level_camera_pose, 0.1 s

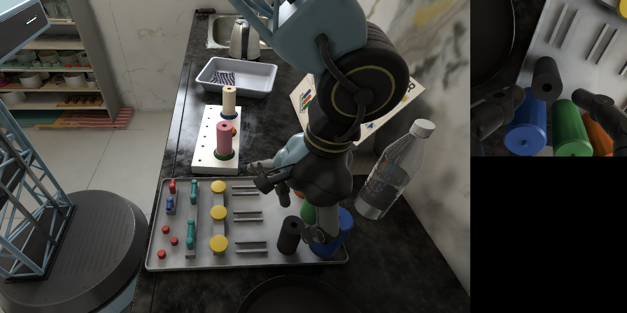R 126 395 261, -1 100 3, -40 -3 92, 53, tips 0 -39 176, 30 125 157, 0 37 178, -30 125 157. Base. Camera 516, 2 69 72, 100 -3 0
R531599315499600503460497592053t500500500i500500500m500500500r500500500 B500500500

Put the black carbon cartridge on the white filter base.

Ri500499500
